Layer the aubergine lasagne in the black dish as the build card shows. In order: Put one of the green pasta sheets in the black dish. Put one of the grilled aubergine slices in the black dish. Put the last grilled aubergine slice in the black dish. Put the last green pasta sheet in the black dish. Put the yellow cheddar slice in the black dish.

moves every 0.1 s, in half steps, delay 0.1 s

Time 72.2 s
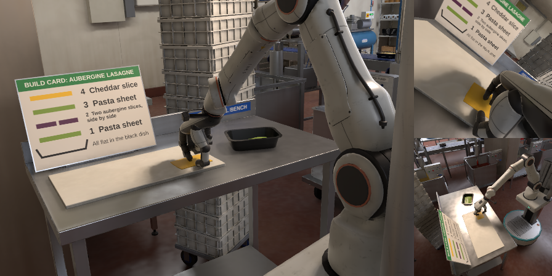C518 R484622558498600503447496585018t524539655i524594656m509562605r486557593l469555585e547501455

hold
Rt500501500
hold
Ri499500501
Rt500505500i500495501
Rt500511500i501490501
Rt500511500i500496501
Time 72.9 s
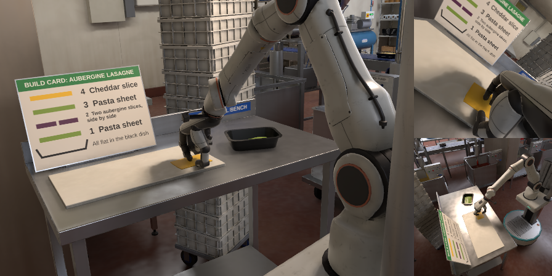C518 R484622558498600504447496585016t524540655i524593656m509562605r486557593l469555585e547501455

R503508494t500501500i500499500
Rt501502497i501493497m500500498r500500498l501500498
Rt502508494i503486494m500499495r500500496l501501496
Rt502515493i503481492r500500496
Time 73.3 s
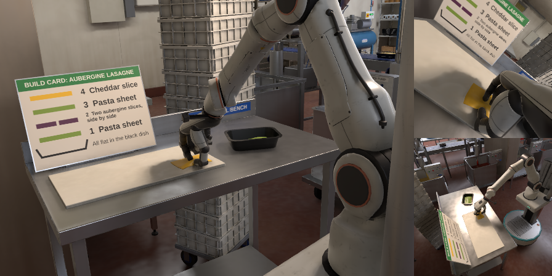C518 R484622558498600504447495585004t525548653i525586655m509562604r486557592l470555584e547501455

Rt502514494i503486494m500500495r500500496l501501496
Rt501511497i502490497m500500495r500500496l501501497
Rt501511496i502489496r500501496l501501497
Rt501511496m500500496r500501496l500501497
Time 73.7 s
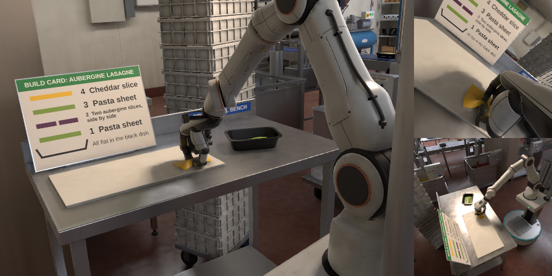C518 R484623558498600504447496585000t526556651i528577653m509561597r486557587l470557579e547501455

Rt501510496i501490496m500500496r500501496l500501497
Rt500507498i500492498m500500496r500501496l500501497
Rt500504499i500495499m500501496r500501496l500501497
Rt500503500i500496500l500501497
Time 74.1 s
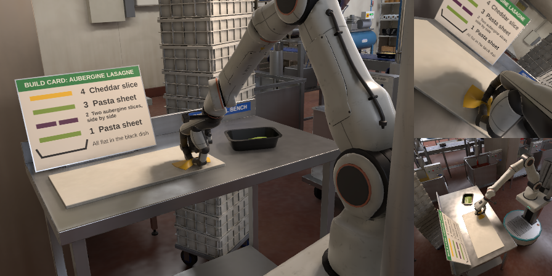C518 R484623558498600504447496585000t525555652i527577654m509561593r486558583l470558575e547501455

Rm500502498r499502498
R502502498i500497500m500502499
R504496498t500503499r499502499
R502488498
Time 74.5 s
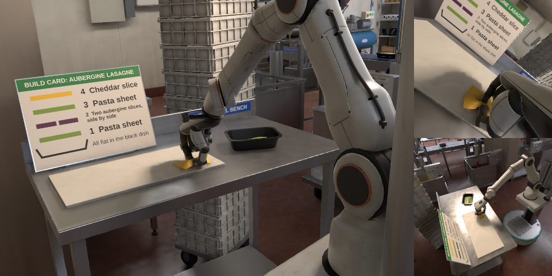C518 R484622558498600504447496585000t525554653i526577655m509563589r486560580l469559572e547501455

R502480500
R502470500
R502468500
R502472498
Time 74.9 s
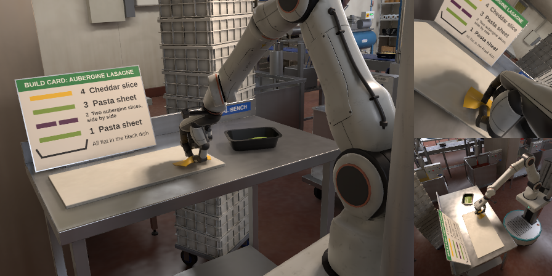C518 R484619558498600503447496585000t524554654i526577656m509564589r485561579l469559572e548500453

R502484498
hold
R500498500
hold
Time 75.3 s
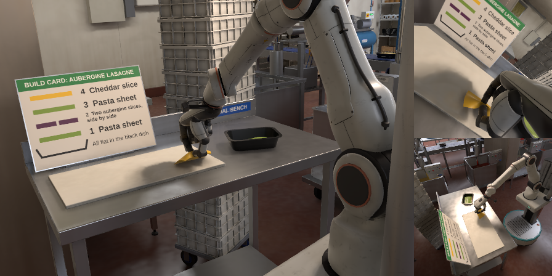C518 R484615558498600503447496585000t524554654i526577656m509564589r485561579l469559572e549499452

hold
R502494500
R504478502
R506458503
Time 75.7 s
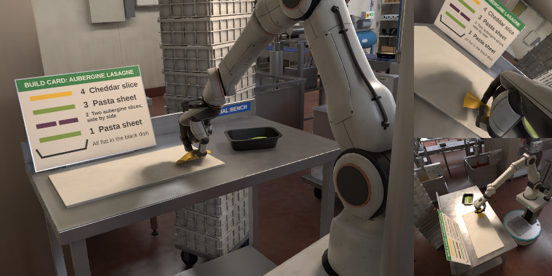C518 R484615558498600503447496585000t524554654i526577656m509564589r485561579l469559572e549499452

R509434507500504502500
R513422513502508502500
R527420529502512500500
R543432546502514500500
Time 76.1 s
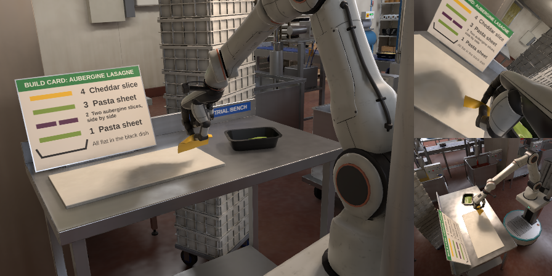C518 R488598562497600505452494588000t524554654i526577656m509564589r485561579l469559572e552496447

R557460560502514500500
R565484567502514500500
R568498573502516500500
R568498573502516502500
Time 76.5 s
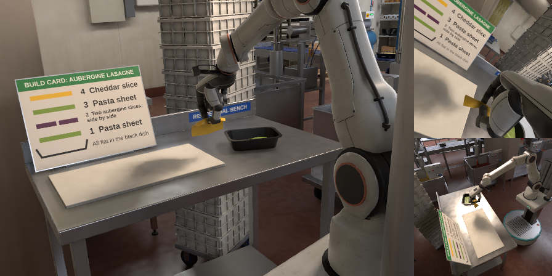C518 R499593574497600506461494592000t524554654i526577656m509564589r485561579l469559572e554497450

R568500573504516502500
R570500573504514500500
R568500571504514500500
R568500571506516499500
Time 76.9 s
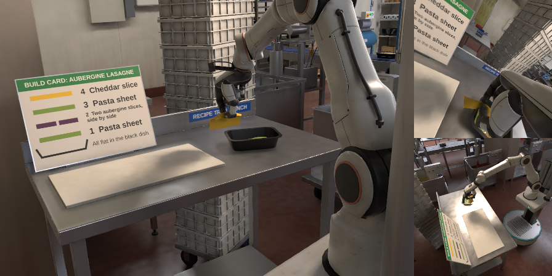C518 R516593593497600507473493596000t524554654i526577656m509564589r485561579l469559572e557503462

R566500569506516499500
R562498568506514499500
R552498557504512500500
R543500546504510500500
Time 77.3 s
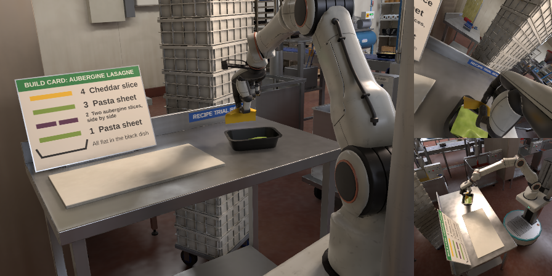C518 R529593608498600509483491598000t524554654i526577656m509564589r485561579l469559572e559509471

R532498535504508500500
R523498524504506500500
hold
R502498500
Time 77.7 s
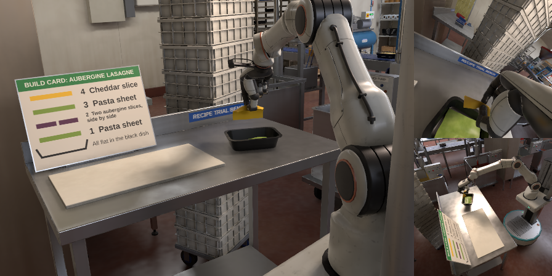C518 R535594613498599510487490599000t524554654i526577656m509564589r485561579l469559572e560512475

R500496498
hold
hold
hold
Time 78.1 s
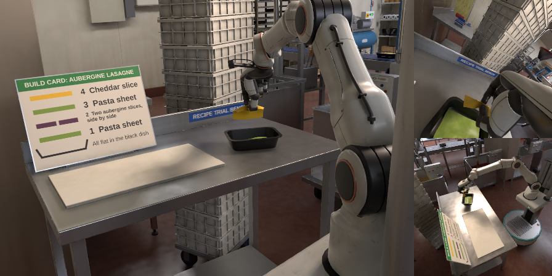C518 R535593614498599511487489599000t524554654i526577656m509564589r485561579l469559572e560512474

R500496496
hold
hold
R500498496
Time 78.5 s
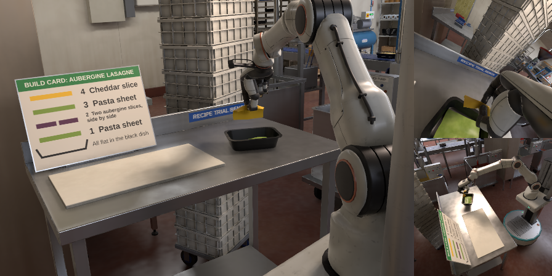C518 R535593613498599511487489599000t524554654i526577656m509564589r485561579l469559572e560512474

hold
hold
hold
hold
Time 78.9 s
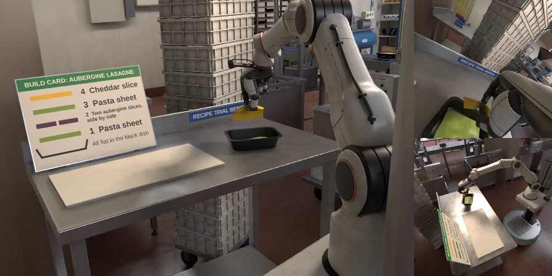C518 R535593613498599511487489599000t524554654i526577656m509564589r485561579l469559572e560512474

hold
hold
hold
hold
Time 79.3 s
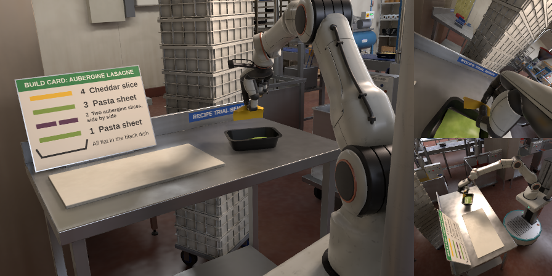C518 R535593613498599511487489599000t524554654i526577656m509564589r485561579l469559572e560512474

hold
hold
hold
hold
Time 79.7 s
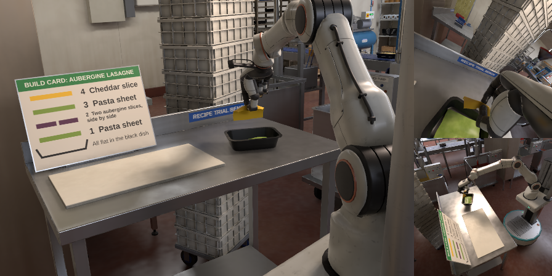C518 R535593613498599511487489599000t524554654i526577656m509564589r485561579l469559572e560512474

hold
hold
hold
hold
hold
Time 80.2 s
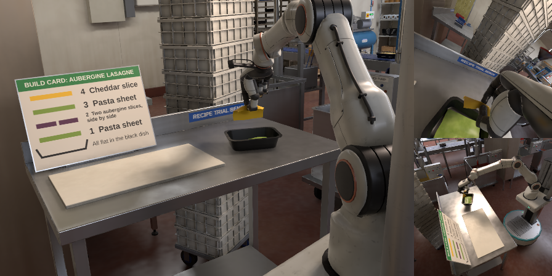C518 R535593613498599511487489599000t524554654i526577656m509564589r485561579l469559572e560512474

hold
hold
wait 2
R499516494
R501534492500498500500
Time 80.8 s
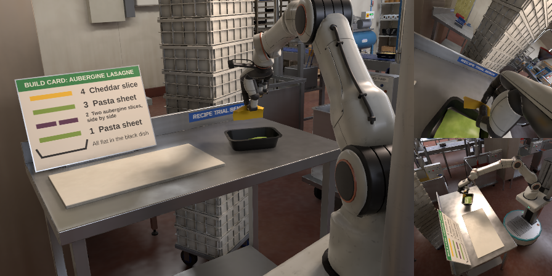C518 R535594613498599511487489599000t524554654i526577656m509564589r485561579l469559572e560512474

R501548490500496500500
R503550490
R503554490500498500500
R501550490
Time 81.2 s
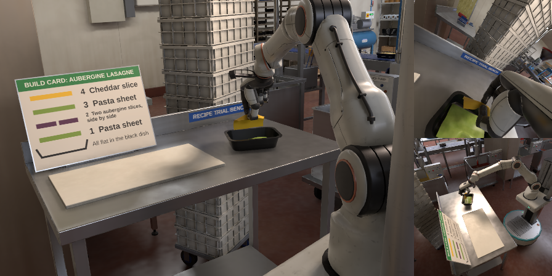C518 R535603612498599511485489598000t524554654i526577656m509564589r485561579l469559572e560513475

R501536492
R501524492
R503514490498500500500
R502510484492500499500
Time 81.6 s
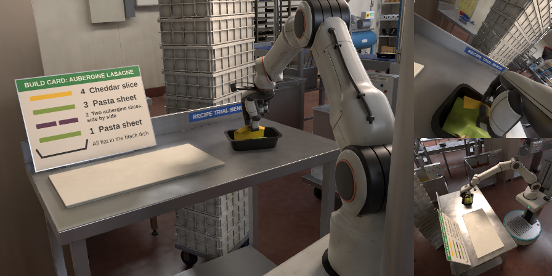C518 R535613610498599510485489598000t524554654i526577656m509564589r485561579l469559572e560514477

R502508480481500496500
R501508476473500495500
R504506479474500497500
R502502484479500496500
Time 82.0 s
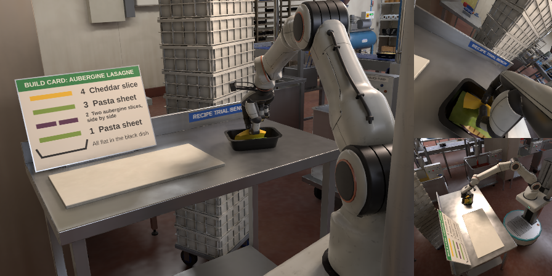C518 R536615606500600498485502599000t524554654i526577656m509564589r485561579l469559572e560517478

R501500490488500497500
hold
hold
hold
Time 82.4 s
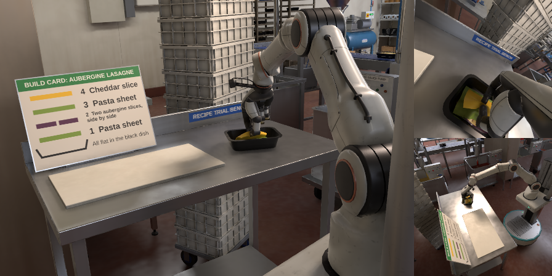C518 R536616604502599488485512598000t524554654i526577656m509564589r485561579l469559572e559519481

hold
R502496498t501503499i500498499
R502494498t500496500i499505500m500498504r500499502l501498503
R500492498t500485502i498516501m500499506r500498505l501498504
R500490498t500481501i497521501m499499514r500499509l501498508
R500478498t500485501m499500513r500498507l500498506
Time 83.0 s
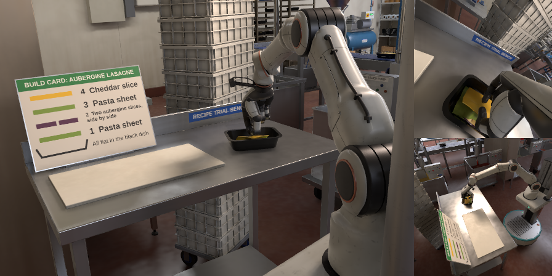C518 R536615604502599488485512598014t524541655i524592657m509562597r486559585l469557577e559519481

R502462496t500492500i499508500m500500508r500499503l500499503
R505440493502500500500t500497500m500500503r500500503l500500502
R513426489502502500500r500500503l501500502
R530418479l501500502
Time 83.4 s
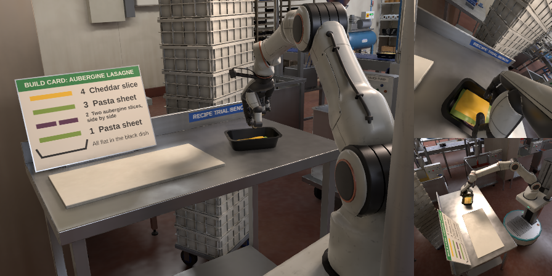C518 R537605603502599489485511598026t524534655i523600657m509562605r486558590l469556581e560517479

R549418469500502500500r500500503l501500502
R556426464500502502500r500499502l501500502
R553438464r500499502
R543452469500502500500
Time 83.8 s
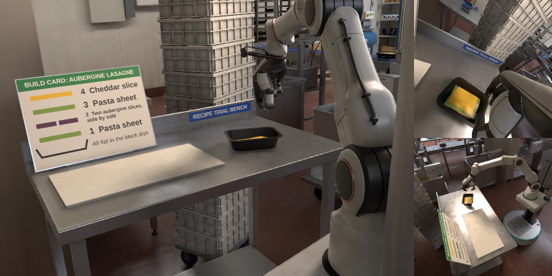C518 R547589597501600491486509599026t524533655i523600657m509562606r486557593l470556584e564508470

R530466477
R517482486
hold
hold
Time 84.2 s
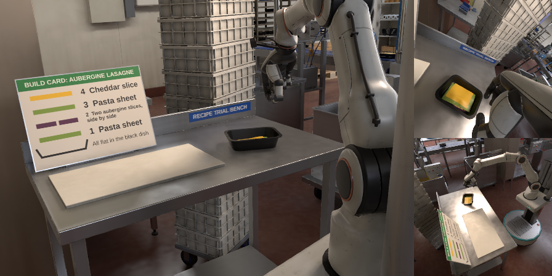C518 R553583593501600491487509599026t524533655i523600657m509562606r486557594l470556584e567504464

hold
hold
hold
hold
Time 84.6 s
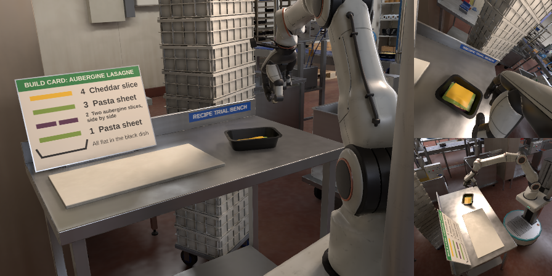C518 R553583593501600490487510599026t524533655i523600657m509562606r486557594l470556584e567504465

hold
hold
hold
hold
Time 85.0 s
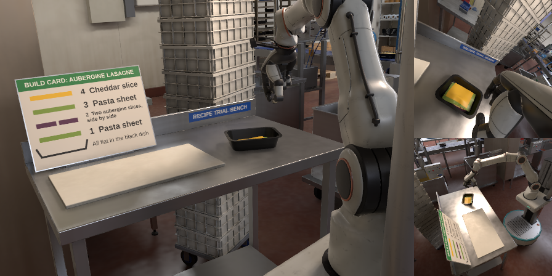C518 R553583593501600490487510599026t524533655i523600657m509562606r486557594l470556584e566504465

done
